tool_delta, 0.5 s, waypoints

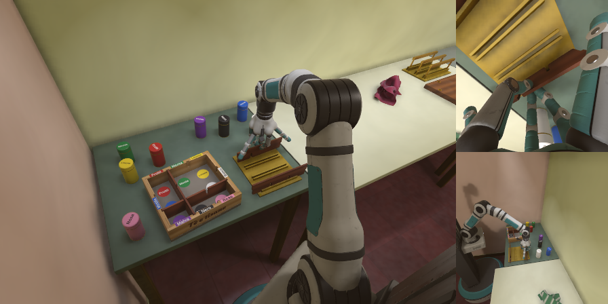R 141 723 759, 0 100 0, -45 0 89, 7, tips 0 -11 147, 113 -37 129, 7 9 147, -8 10 147, -113 -37 129. Base. Camera 786, 1 71 70, 100 -1 0

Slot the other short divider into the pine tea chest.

R500500488500500500495t500525483i494502505m486480484r514480485l504501504 B500501500
